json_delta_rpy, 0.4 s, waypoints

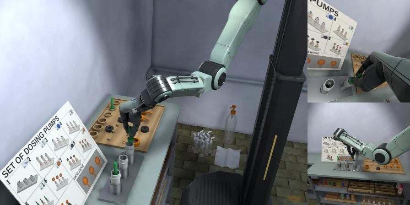R 501 458 170, 0 -1 -100, 79 -62 1, 0, tips 19 42 148, 22 68 150, 8 54 76, -14 52 68. Camera 267 1446 883, 13 -86 -50, -98 -17 4

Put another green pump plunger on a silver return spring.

{"arm": {"position": {"x": 9.0, "y": 70.2, "z": -7.1}, "rotation": {"roll": 0.8, "pitch": 0.2, "yaw": 4.3}, "thumb": {"thumb_x": 1.1, "thumb_y": 12.1, "thumb_z": -4.0}, "index": {"index_x": 1.9, "index_y": -12.2, "index_z": -4.1}, "middle": {"middle_x": 0.0, "middle_y": -0.6, "middle_z": 0.6}, "ring": {"ring_x": 0.0, "ring_y": -0.8, "ring_z": 0.3}}}
